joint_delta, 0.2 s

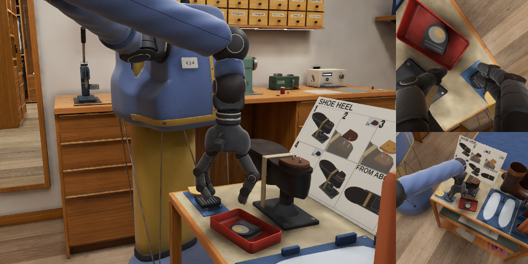R joints 113 47 -125 117 -69 6 -55, 667 -303 68, -1 -1 -100, -86 -51 2, 65, tips 0 -45 176, 15 43 178, -15 43 178. Torso joints 601. Camera 1324 -863 416, -79 57 -22, 59 81 0

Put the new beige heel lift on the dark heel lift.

R510512495579498480396501t500500500i500501500m500501500
